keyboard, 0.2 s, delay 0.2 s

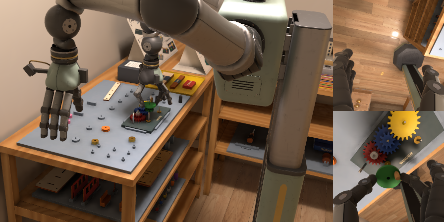R -22 699 1528, 1 100 1, 87 -1 49, 42, tips 0 -31 144, 23 78 145, 0 29 146, -23 78 145. L -209 480 931, 0 100 0, 21 0 98, 126, tips 0 76 145, 23 -74 147, 0 -74 147, -23 -74 147. Base. Camera 806, 3 43 90, 100 -6 0

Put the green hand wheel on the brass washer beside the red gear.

R> f3 s1 x15
